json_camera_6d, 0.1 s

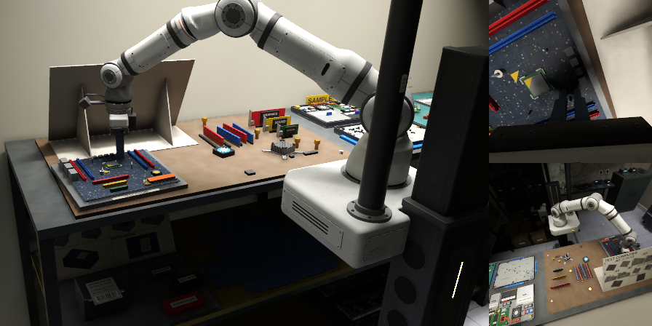R -346 -28 1372, -6 92 39, -23 -39 89, 10. Base. Camera 1430, 6 -92 -39
{"arm": {"position": [-0.346, -0.028, 1.372], "rotation": [-0.971, 0.036, -0.234, -0.229, -0.394, 0.890], "gripper": 0.010}, "base": [0.000, 0.000, 0.000]}

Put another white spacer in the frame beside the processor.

{"arm": {"position": [-0.346, -0.026, 1.373], "rotation": [-0.971, 0.037, -0.234, -0.229, -0.394, 0.890], "gripper": 0.008}, "base": [0.000, 0.000, 0.000]}
